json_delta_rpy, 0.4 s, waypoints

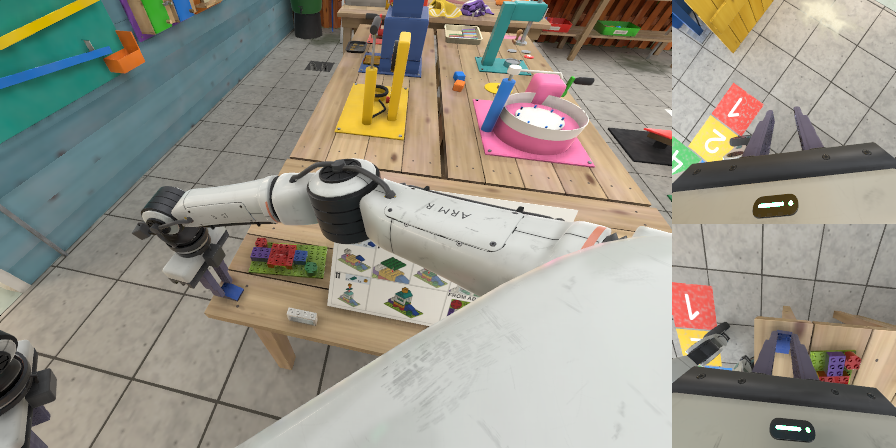R 525 54 33, 0 0 -100, 72 -69 0, 24. L 373 355 89, -2 39 -92, 100 4 0, 37. Base. Head -29 50. Camera 137 -37 612, 56 -31 -77, -48 -88 0

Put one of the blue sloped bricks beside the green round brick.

{"right": {"position": {"x": -0.9, "y": -22.3, "z": 20.0}, "grip": 0.00}, "left": {"position": {"x": -0.8, "y": -0.7, "z": 0.6}, "rotation": {"roll": 0.1, "pitch": 0.0, "yaw": 0.0}}, "base": {"forward": -0.1, "left": 0.0, "turn_left": 0.0}}
